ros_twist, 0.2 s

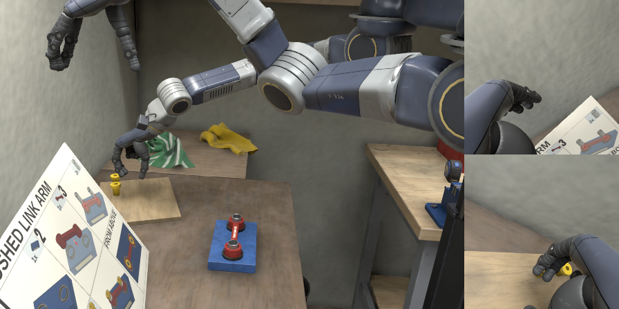R 620 -311 966, 0 1 -100, 96 -29 0, 37, tips 15 21 124, 24 73 126, 7 73 125, -10 40 66, -22 39 59. L 586 -23 1293, 0 0 -100, -100 0 0, 96, tips 15 12 123, 21 -106 124, 4 -106 125, -13 -107 122, -28 -104 102. Base. Camera 355 652 1415, 1 -93 -37, -100 -3 4

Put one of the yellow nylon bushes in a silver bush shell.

right_twist: {linear: {x: 0.165, y: -0.137, z: -0.015}, angular: {x: 0.03, y: 0.00, z: -0.47}}
right_gripper: {position: 0.037}
right_thumb: {thumb_x: 0.000, thumb_y: 0.000, thumb_z: 0.000}
right_index: {index_x: 0.000, index_y: 0.000, index_z: 0.000}
right_middle: {middle_x: 0.000, middle_y: 0.000, middle_z: 0.000}
right_ring: {ring_x: 0.000, ring_y: 0.000, ring_z: 0.000}
right_little: {little_x: 0.000, little_y: 0.000, little_z: 0.000}
left_twist: {linear: {x: 0.002, y: 0.000, z: -0.001}, angular: {x: 0.00, y: 0.00, z: 0.00}}
left_gripper: {position: 0.096}
left_thumb: {thumb_x: 0.000, thumb_y: 0.000, thumb_z: 0.000}
left_index: {index_x: 0.000, index_y: 0.000, index_z: 0.000}
left_middle: {middle_x: 0.000, middle_y: 0.000, middle_z: 0.000}
left_ring: {ring_x: 0.000, ring_y: 0.000, ring_z: 0.000}
left_little: {little_x: 0.000, little_y: 0.000, little_z: 0.000}
cmd_vel: {linear: {x: 0.000, y: 0.000}, angular: {z: 0.00}}
